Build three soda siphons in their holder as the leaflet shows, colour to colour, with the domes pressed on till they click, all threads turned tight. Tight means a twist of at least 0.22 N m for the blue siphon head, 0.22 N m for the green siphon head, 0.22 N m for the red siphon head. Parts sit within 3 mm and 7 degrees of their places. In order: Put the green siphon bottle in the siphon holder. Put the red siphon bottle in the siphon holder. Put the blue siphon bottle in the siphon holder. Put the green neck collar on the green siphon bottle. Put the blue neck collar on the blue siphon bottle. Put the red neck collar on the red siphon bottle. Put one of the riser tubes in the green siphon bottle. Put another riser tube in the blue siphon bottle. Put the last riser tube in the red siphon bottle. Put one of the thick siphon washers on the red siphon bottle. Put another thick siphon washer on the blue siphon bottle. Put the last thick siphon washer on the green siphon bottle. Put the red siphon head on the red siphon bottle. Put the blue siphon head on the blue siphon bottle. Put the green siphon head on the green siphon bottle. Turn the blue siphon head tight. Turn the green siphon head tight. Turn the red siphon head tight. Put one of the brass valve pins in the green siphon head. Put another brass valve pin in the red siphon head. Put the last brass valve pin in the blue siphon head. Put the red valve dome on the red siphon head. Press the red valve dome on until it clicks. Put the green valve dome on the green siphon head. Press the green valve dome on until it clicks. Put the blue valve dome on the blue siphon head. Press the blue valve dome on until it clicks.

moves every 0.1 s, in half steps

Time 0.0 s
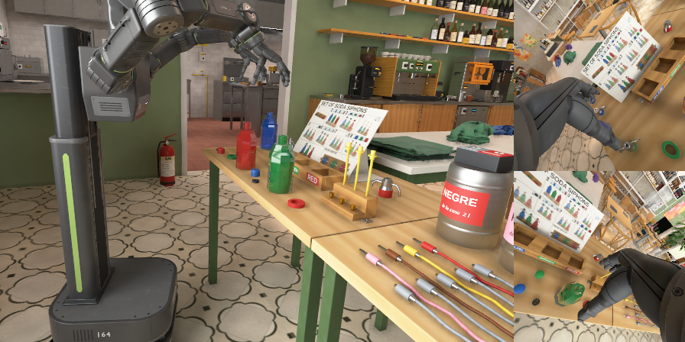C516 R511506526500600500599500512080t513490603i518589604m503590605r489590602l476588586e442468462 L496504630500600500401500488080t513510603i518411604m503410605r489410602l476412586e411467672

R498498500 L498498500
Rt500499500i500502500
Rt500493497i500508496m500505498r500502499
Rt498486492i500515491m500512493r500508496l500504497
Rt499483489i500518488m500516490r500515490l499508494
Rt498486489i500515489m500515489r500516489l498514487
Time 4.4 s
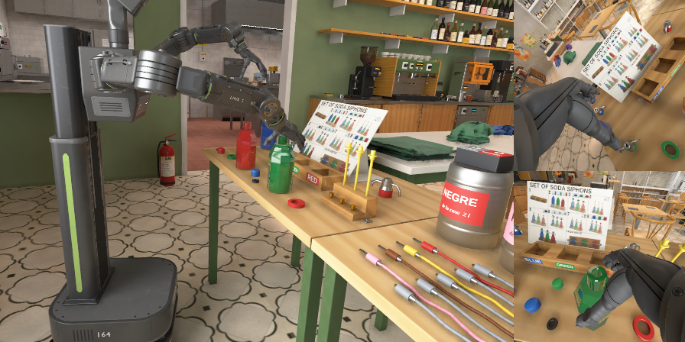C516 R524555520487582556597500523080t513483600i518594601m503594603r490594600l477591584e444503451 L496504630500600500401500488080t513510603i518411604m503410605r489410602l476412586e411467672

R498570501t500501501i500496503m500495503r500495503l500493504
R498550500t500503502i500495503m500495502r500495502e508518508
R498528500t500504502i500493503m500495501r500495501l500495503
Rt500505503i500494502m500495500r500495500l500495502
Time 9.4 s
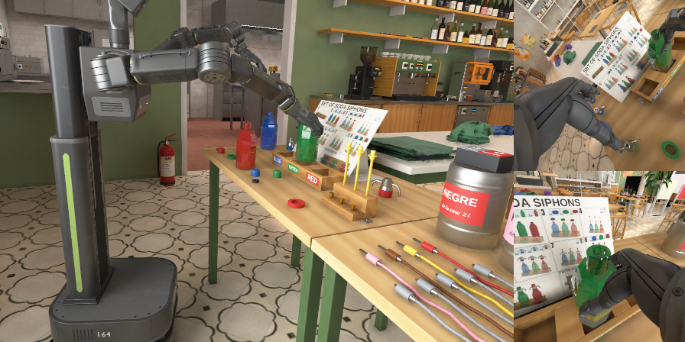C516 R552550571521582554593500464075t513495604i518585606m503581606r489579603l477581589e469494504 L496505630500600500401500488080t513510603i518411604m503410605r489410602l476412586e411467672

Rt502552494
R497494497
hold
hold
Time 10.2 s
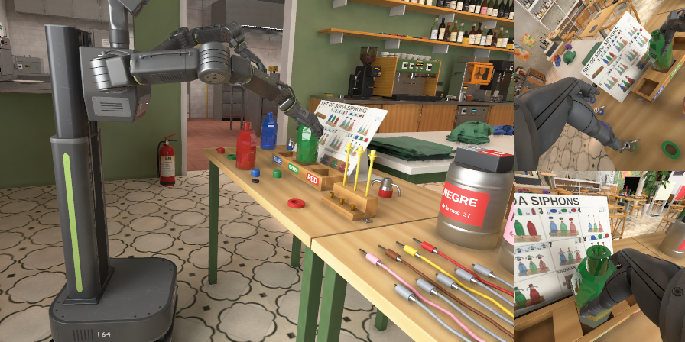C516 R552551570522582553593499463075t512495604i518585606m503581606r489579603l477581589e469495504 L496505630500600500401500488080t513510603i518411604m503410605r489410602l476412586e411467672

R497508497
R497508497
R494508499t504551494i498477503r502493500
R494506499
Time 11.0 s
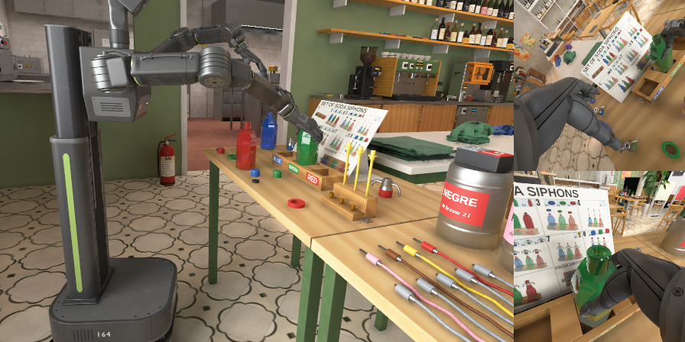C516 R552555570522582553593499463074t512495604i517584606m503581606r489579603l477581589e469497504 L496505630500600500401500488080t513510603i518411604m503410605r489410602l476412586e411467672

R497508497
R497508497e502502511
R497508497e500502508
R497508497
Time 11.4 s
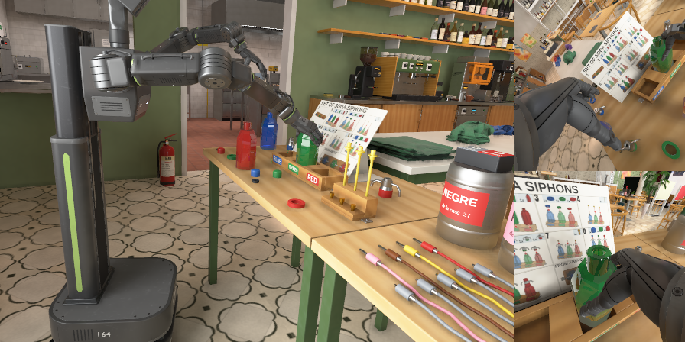C516 R553558570522582553593499463074t512495604i517584606m503581606r489579603l477581589e469498505 L496504630500600500401500488080t513510603i518411604m503410605r489410602l476412586e411467672

R495508497
R495508497
R497508497
R497508497
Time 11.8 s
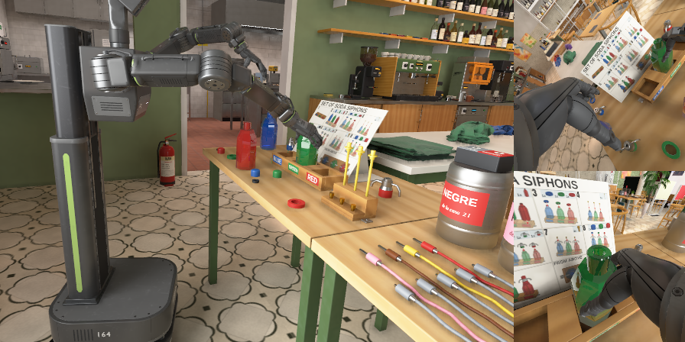C516 R552560570522582553593499463074t512495604i517584606m503581606r489579603l477581589e469499505 L496505630500600500401500488080t513510603i518411604m503410605r489410602l476412586e411467672

R496508499
R497508497
hold
hold
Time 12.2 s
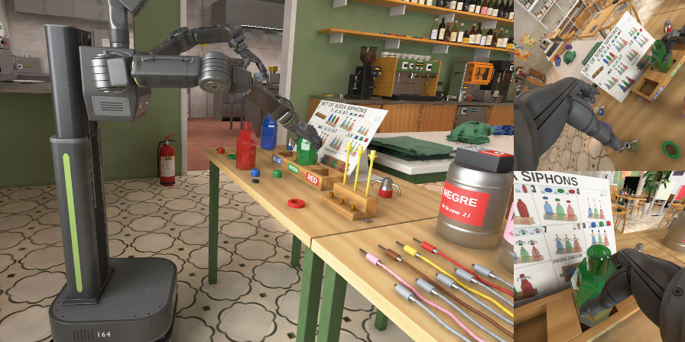C516 R552562570522582553593499463074t512495604i517584606m503581606r489579603l477581589e470501506 L496504630500600500401500488080t513510603i518411604m503410605r489410602l476412586e411467672

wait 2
R496500499t501526501i499489502m500492500r501497500
Rt499500500i499500500m500500501r500501500
Rt499499500i500501500m500501500l500501500
Rt500500501i500501500m500502500r500502500l500502499
Rt500500501i500501499m500502499r500502500
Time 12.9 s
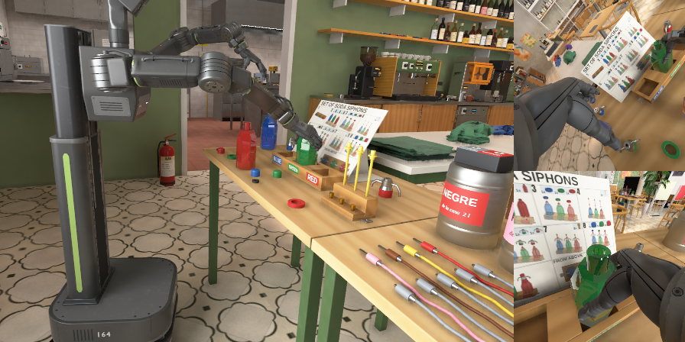C516 R552562571522582553593499463080t513491604i517587605m503583606r489580603l477581589e470501506 L496504630500600500401500488080t513510603i518411604m503410605r489410602l476412586e411467672

R497496497t499500500i500502499m500503500r500503500l500503498
R499484498t500494497i500509494m500510497r500512498l500508496
R499466498t500488493i500515491m500515494r500518494l500512492
R499436498t500486492i500514492m501515493r501514494l499515489
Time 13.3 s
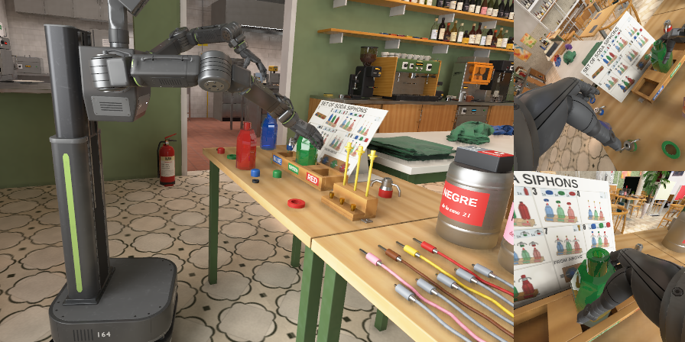C516 R552560570522582553593499463080t513485601i517595600m503592603r489592601l477587586e469500505 L496505630500600500401500488080t513510603i518411604m503410605r489410602l476412586e411467672

R494410499t499492495i500508496r501510494e492448490
R485394503500496500500t500498498i500501500
R472388506500494500500l499505496
R451398509500490500500l499503497
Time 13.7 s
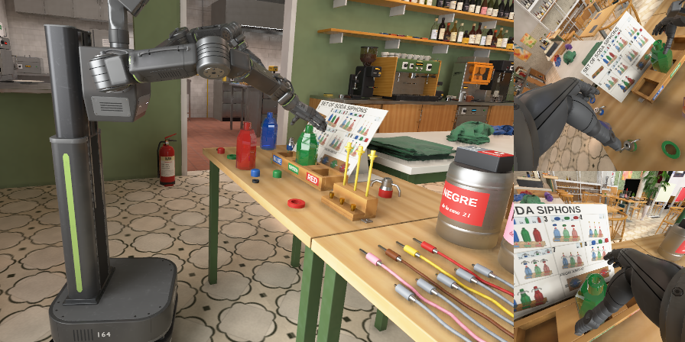C516 R550543571521582553593499464080t513477596i517602597m504602598r490602595l477596579e468490502 L496504630500600500401500488080t513510603i518411604m503410605r489410602l476412586e411467672

R429412514500486500500e480438464
R407440519500482502500l500501499e478444462
R393464524500480502500
R385488526500478502500
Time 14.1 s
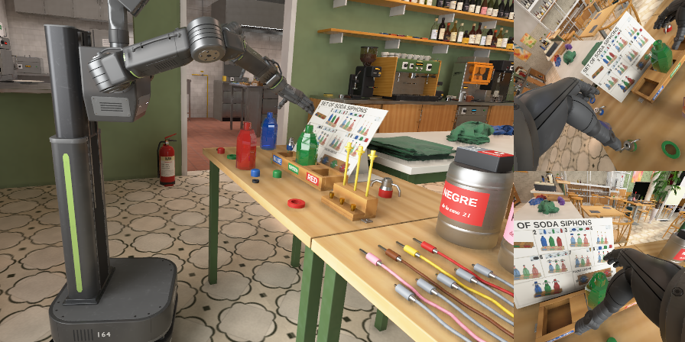C516 R536530574516582554596499473080t513478596i517601597m504602598r490602595l476599577e464479495 L496504630500600500401500488080t513510603i518411604m503410605r489410602l476412586e411467672

R382502527501478502500
R382512527501476502500e488488472
R382514527501476502500e489488479
R380514527500476502500e492490484
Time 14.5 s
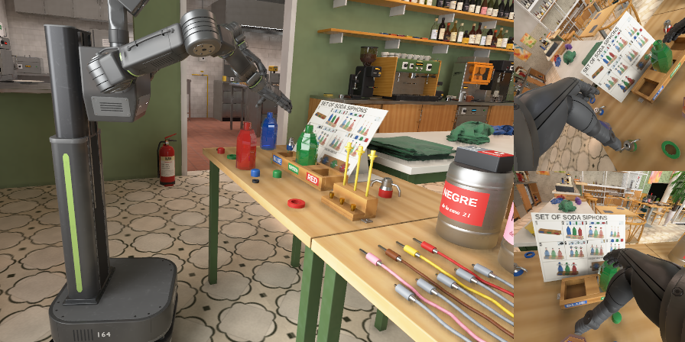C516 R515531579509582557599499486080t513477596i517601597m504602598r490602595l476599577e461476489 L496505630500600500401500488080t513510603i518411604m503410605r489410602l476412586e411467672

R383516525500478502500e497498489
R398524523500480502500e501506494
R418534517501484502500e506514499
R448538512501488502500
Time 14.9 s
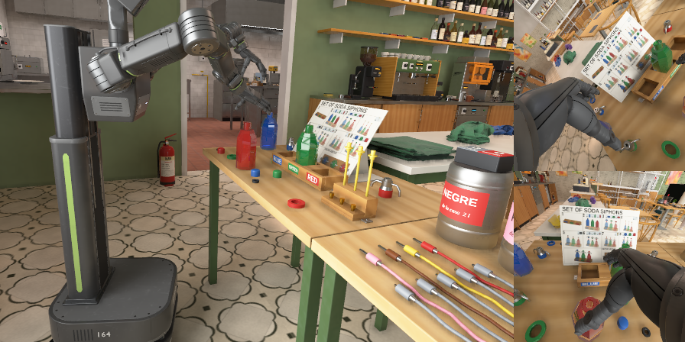C516 R497535584501582557600500498080t513477596i517601597m504602598r490602595l476599577e461477488 L496504630500600500401500488080t513510603i518411604m503410605r489410602l476412586e411467672

R472536506
R489526502
hold
hold
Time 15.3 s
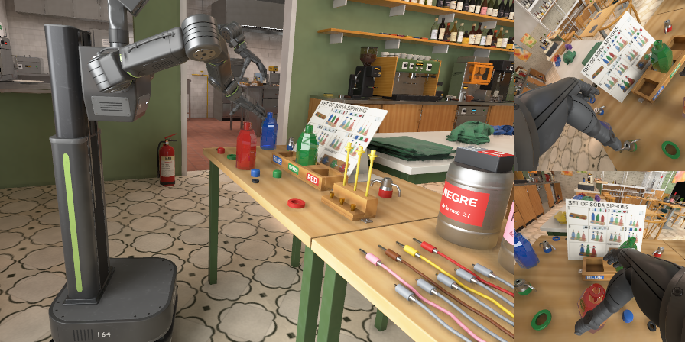C516 R493540585499582557600500501080t513477596i517601597m504602598r490602595l476599577e463480488 L496505630500600500401500488080t513510603i518411604m503410605r489410602l476412586e411467672

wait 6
R499500498
hold
hold
R499514498t500505504i500494504m500494504r500495503l500496504
R499532498
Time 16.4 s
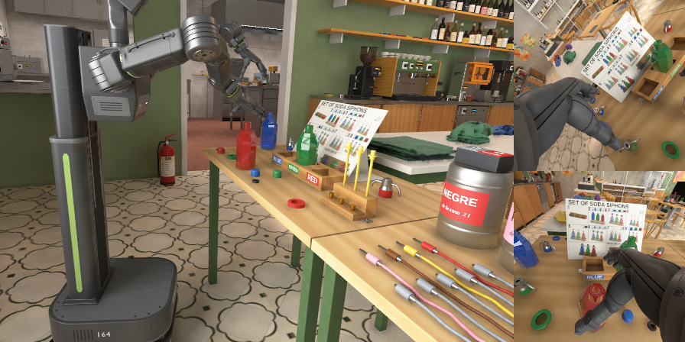C516 R493541584499582557600500501080t513478597i517600598m504601599r490601595l476598578e463480488 L496504630500600500401500488080t513510603i518411604m503410605r489410602l476412586e411467672

R501558496500498498500t500504503i500494504m500494504r500496503l500496504e513538505
R501576496t500503501i500493504m500494503r500496503l500496503
R499586496i500493504m500494503r500496503l500496503
R499586498t500502501i500492503m500494502r500495503l500496503
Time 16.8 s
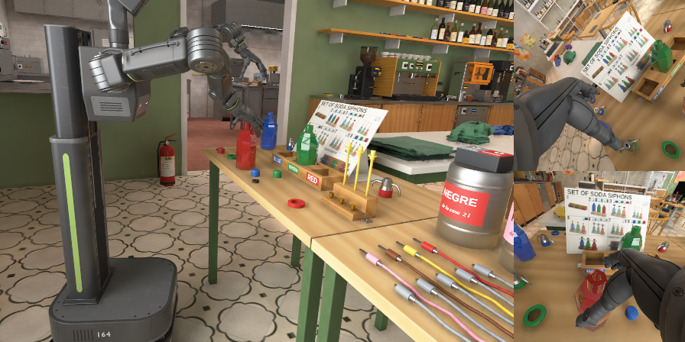C516 R494553584499582557600500502080t513483600i517591603m504592604r490595599l476592583e466489489 L496504630500600500401500488080t513510603i518411604m503410605r489410602l476412586e411467672

R499572498t500502501i500494502m500494501r500495503l500496503e512552511
R499552498t500503502m500495500r500494502l500495503e507534512
R496528499t500505502i500495500m500494500r500494501l500495503e504518507
R496512499t500505502i500494500m500494500r500495500e502512500
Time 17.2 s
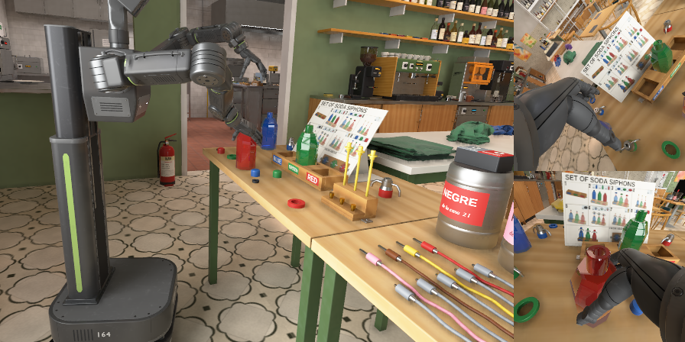C516 R494564584499582557600500502080t513487602i517585605m504585605r490588602l476586587e467496490 L496504630500600500401500488080t513510603i518411604m503410605r489410602l476412586e411467672

Rt500505502i500499500m500494500r500495500l500499501
Ri500502500m500494500r500495500
Rt500499500i500499500m500499500r500494500l500499501
Rt500517503i500487501m500495500r500492500l501494503
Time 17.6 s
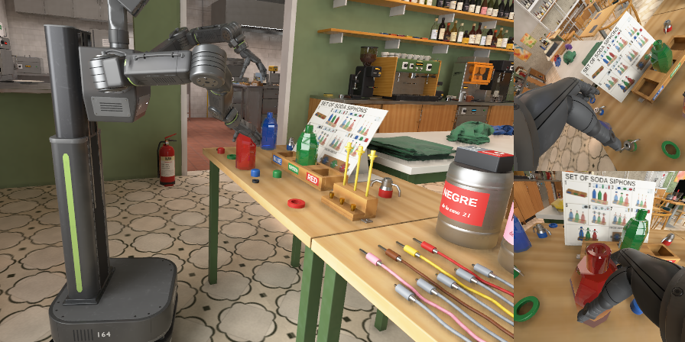C516 R494564584499582557600500502080t513488603i517584605m504582605r490582602l476585587e467497490 L496504630500600500401500488080t513510603i518411604m503410605r489410602l476412586e411467672

Rt501538502i500477501m500490500l501492504
Rt502553496i500472499m500485499r500493501
Rt502548496i499471499m500484499r500492500
Rt502550495i499466496m500478497r500491500l500496501
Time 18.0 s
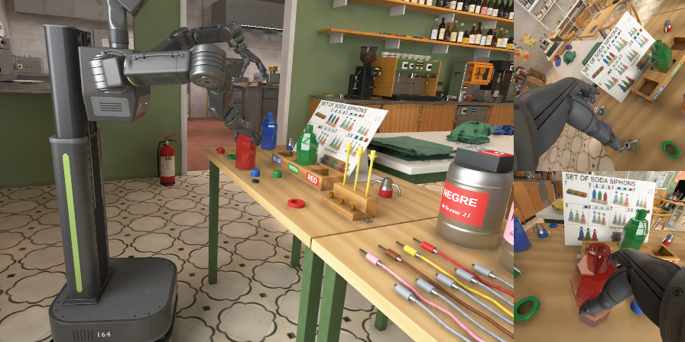C516 R494564584499582557600500502072t514496604i518581605m504581605r489579602l477577591e467497490 L496504630500600500401500488080t513510603i518411604m503410605r489410602l476412586e411467672

R500500498l500495501
Rt501550495r501491500
hold
Rt501552495m500480498
hold
R500498498
R500486498
R500470498
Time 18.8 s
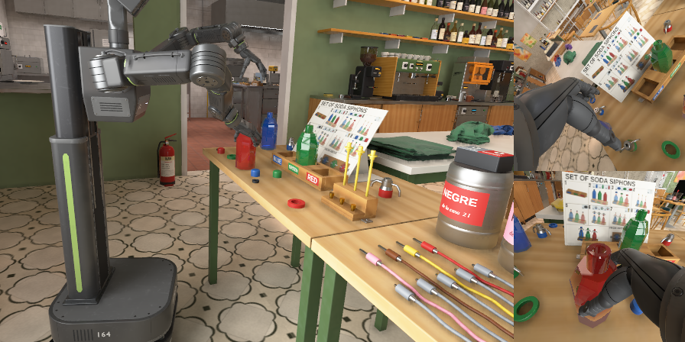C516 R494564584499582557600500502072t513495604i518580605m504580605r489578602l477572592e467497490 L496504630500600500401500488080t513510603i518411604m503410605r489410602l476412586e411467672

R501448494500502500500
R506430485
R516422467500504500500e480444471
R531426448500506500500e475448459
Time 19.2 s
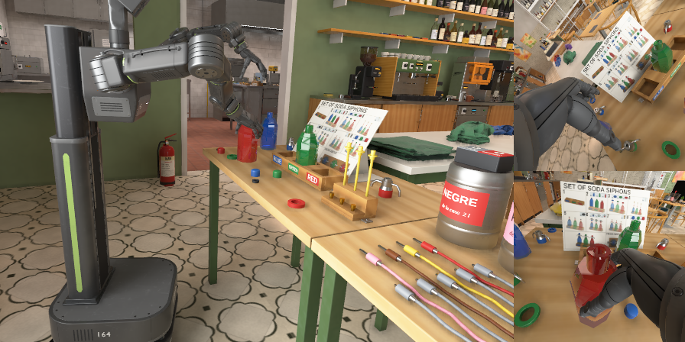C516 R496554582500582557600500500072t512495604i518580605m504580605r489578602l477572592e465490487 L496504630500600500401500488080t513510603i518411604m503410605r489410602l476412586e411467672

R548444427500510500500e471460448
R560462412500514500500e471478442
R567478403500514498500e471488442
R571486402500514498500e473494448
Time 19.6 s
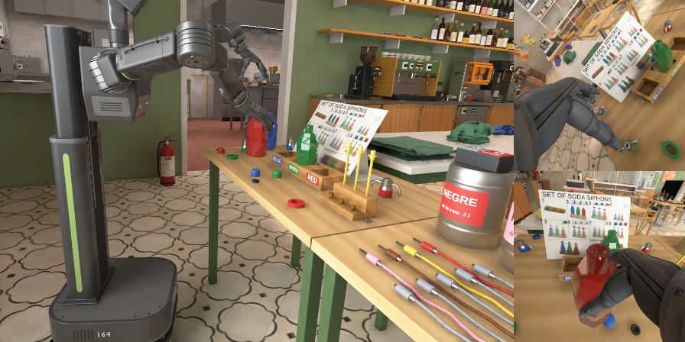C516 R506547568504582557600500493072t512495604i518580605m504580605r489578602l477572592e460484477 L496504630500600500401500488080t513510603i518411604m503410605r489410602l476412586e411467672

R576488407500516500500t503551495r502491500e478496462
R582488415500516500500e486500474
R590488425500516500500e494514482
R596488435500516500500
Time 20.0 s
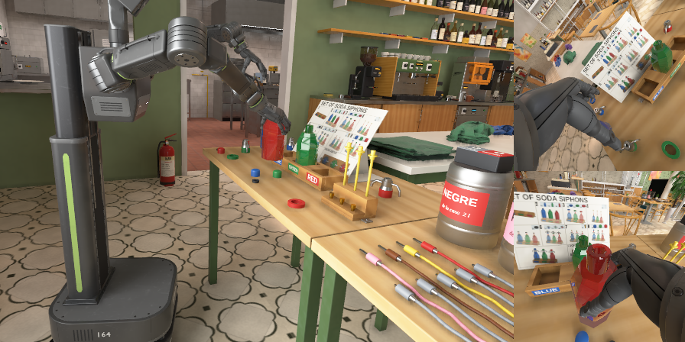C516 R519546554508582557599500485072t512495604i518580605m504580605r489578602l477572592e457485470 L496504630500600500401500488080t513510603i518411604m503410605r489410602l476412586e411467672

R604488445500518498500
R608486454499518498500
R611488467499516498500e530526544
R613488476500516498500e535530558
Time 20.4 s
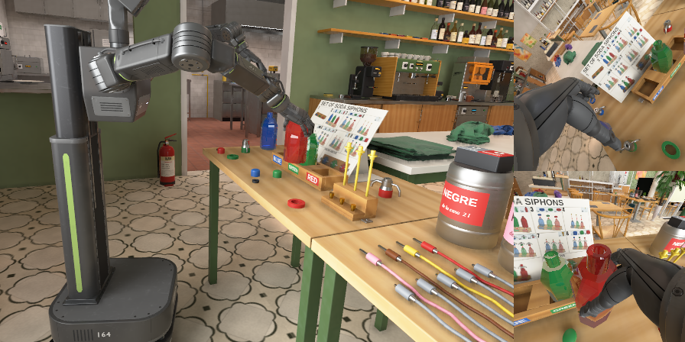C516 R541544543515582555597500474072t512495604i518580605m504580605r489578602l477572592e459487474 L496504630500600500401500488080t513510603i518411604m503410605r489410602l476412586e411467672

R614488480500516498500
R609490481500516498500
R590502487500512498500t503550496i499467496
R564516491500510498500
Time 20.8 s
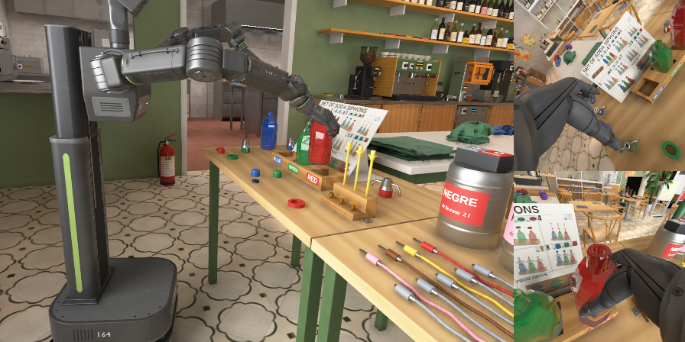C516 R561544540519582554594500466072t512495604i518580605m504580605r489578602l477572592e466494486 L496505630500600500401500488080t513510603i518411604m503410605r489410602l476412586e411467672

R534524496
R513526499
R500516500
R496506501
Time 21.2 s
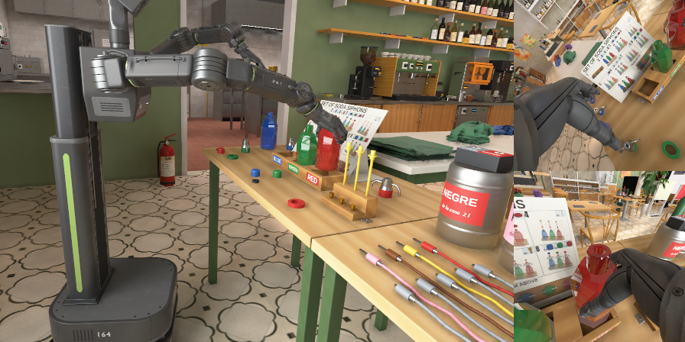C516 R566549539521582553593500464072t512495604i517580605m504580605r489578602l477572592e468499491 L496504630500600500401500488080t513510603i518411604m503410605r489410602l476412586e411467672

hold
hold
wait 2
Rt504550496i499467496m499480497r503491500
hold
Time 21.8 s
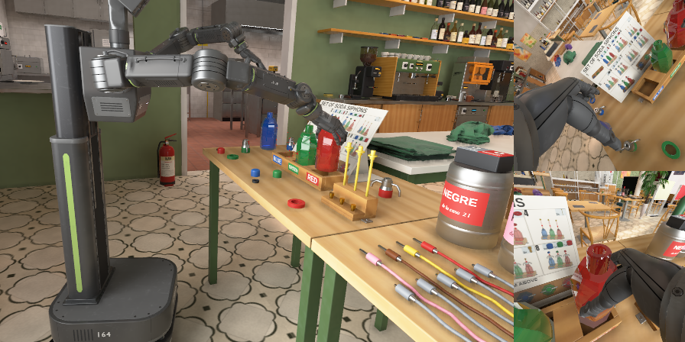C516 R566549540521582553593500463072t512495604i517580605m503580605r489578602l477572592e468500491 L496504630500600500401500488080t513510603i518411604m503410605r489410602l476412586e411467672

hold
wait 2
R494492499
hold
hold
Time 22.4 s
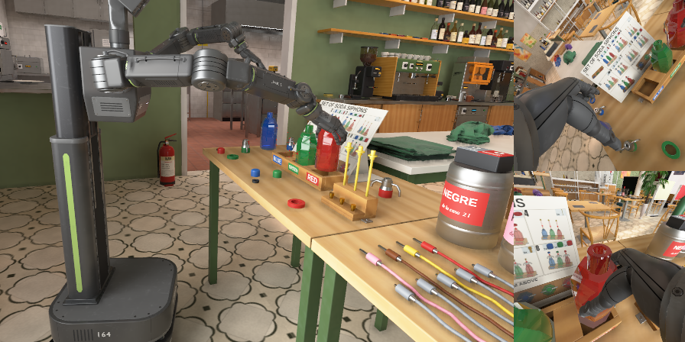C516 R566549540521582553593500463072t512495604i517580605m503580605r489578602l477572592e468499491 L496504630500600500401500488080t513510603i518411604m503410605r489410602l476412586e411467672

R494494501
hold
hold
R494496499
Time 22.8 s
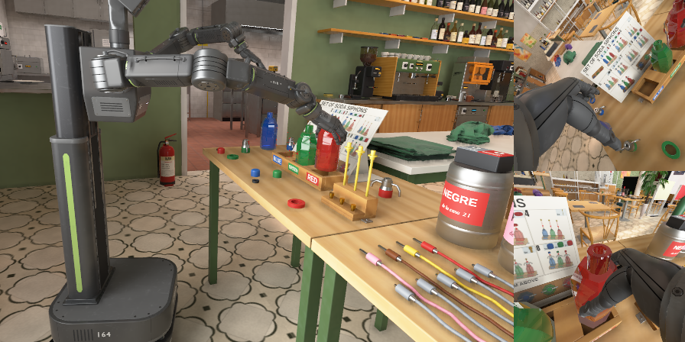C516 R566549540521582553593500463072t512495604i517580605m503580605r489578602l477572592e468499491 L496504630500600500401500488080t513510603i518411604m503410605r489410602l476412586e411467672

R494500499498500500500
R494504499496502499500
R496506499t502549496m501480497r502491501
R496506499
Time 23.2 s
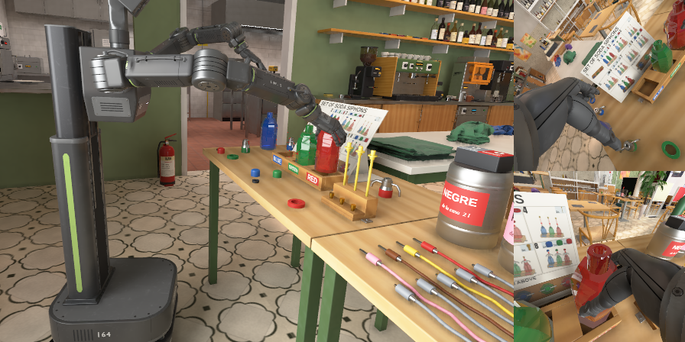C516 R566551540522583552593499463072t512495604i517580605m503580605r489578602l477572592e468500492 L496504630500600500401500488080t513510603i518411604m503410605r489410602l476412586e411467672

R496508499
R494508499r503492500
R494508499
R494508499
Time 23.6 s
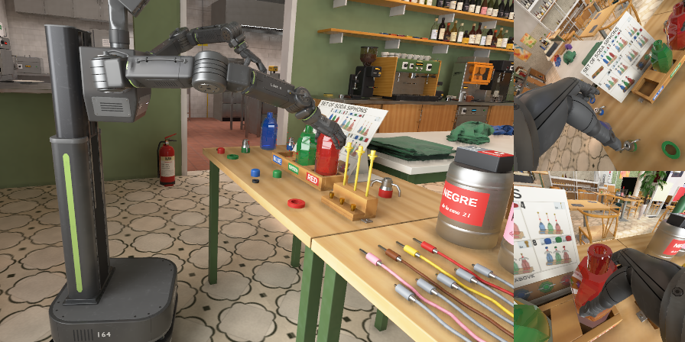C516 R566553540522583552593499463072t512495604i517580605m504580605r490578603l477572592e468501492 L496504630500600500401500488080t513510603i518411604m503410605r489410602l476412586e411467672

R496508499e502506511 Le505498497
R496508499e503504511
R494508499
R494508499
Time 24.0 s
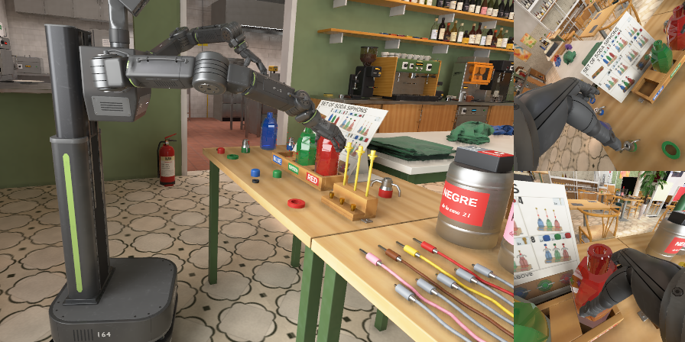C516 R566556540522583552593499463072t512495604i517580605m504580605r490578603l477572592e468501493 L496504630500600500401500488080t513510603i518411604m503410605r489410602l476412586e411467672

R494508499
R494508499
R494508499
R494508499
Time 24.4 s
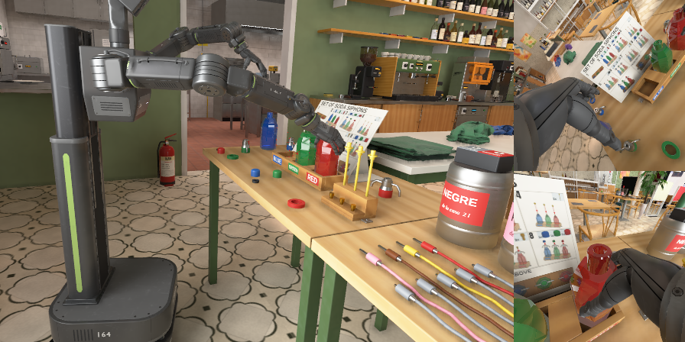C516 R566558540522583552593499463072t512495604i517580605m504580605r490578603l477572592e468503493 L496504630500600500401500488080t513510603i518411604m503410605r489410602l476412586e411467672

R496508499
R496508499
R494508499
R494508499
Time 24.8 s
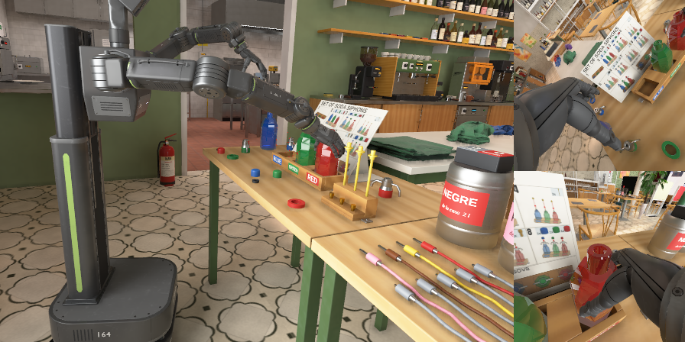C516 R566561540522583552593499463072t512495604i517580605m504580605r490578603l477572592e468504494 L496504630500600500401500488080t513510603i518411604m503410605r489410602l476412586e411467672

R494506499
R494506499t502548497r502492500
hold
hold
hold
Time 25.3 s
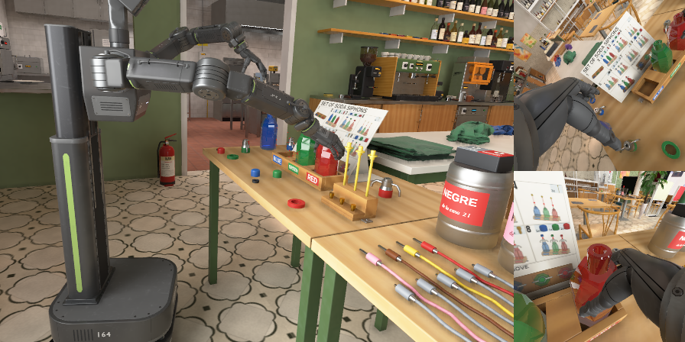C516 R566562540522583552593499463072t512495604i517580605m504580605r490578602l477572592e468505494 L496504630500600500401500488080t513510603i518411604m503410605r489410602l476412586e411467672

R496498499 Lt500503499i500496498m500498499
Lt500510495i500489494m500493496r500496498l500498499
Lt498515491i500485491m500486491r500490494l500494496
Lt500517488i500482488m500484490r500483489l498487490
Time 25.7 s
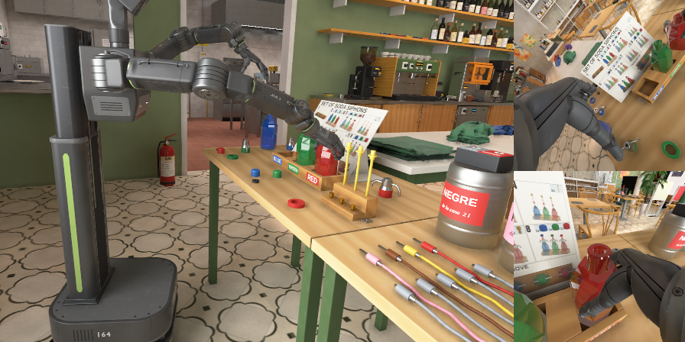C516 R566562540522583552593499463072t512495604i517580605m504580605r490578602l477572592e468506494 L496504630500600500401500488080t512522597i518401600m503400599r489403598l476408583e411467672

Lt500511490i500487489m500489492l498486488
Lt500506494i500491492m500492493
Li500495494r500494495
Lt501501499i500498497l500496496
